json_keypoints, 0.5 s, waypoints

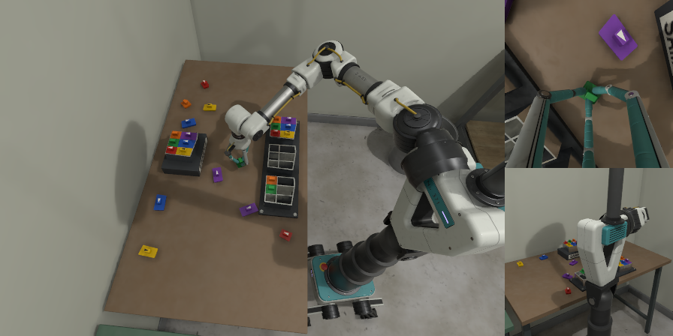R 475 -455 886, 0 -1 -100, 35 -94 1, 15, tips 0 -13 200, 13 7 199, -12 7 200. Base. Camera 503 196 1946, -6 -50 -86, -99 12 0
{"arm": {"points": [474.6, -454.7, 1006.3, 469.1, -439.0, 886.2, 481.1, -471.5, 886.5], "thumb": [0.0, -12.9, 199.5], "index": [13.0, 7.2, 199.5], "middle": [-11.7, 6.6, 199.6]}, "base": [0.0, 0.0, 0.000]}

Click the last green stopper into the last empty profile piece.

{"arm": {"points": [405.5, -449.1, 1079.2, 401.2, -442.6, 959.0, 415.6, -456.5, 959.4], "thumb": [0.0, 4.4, 193.4], "index": [-8.3, -4.9, 190.4], "middle": [7.5, -4.6, 190.5]}, "base": [0.1, -0.1, 0.000]}
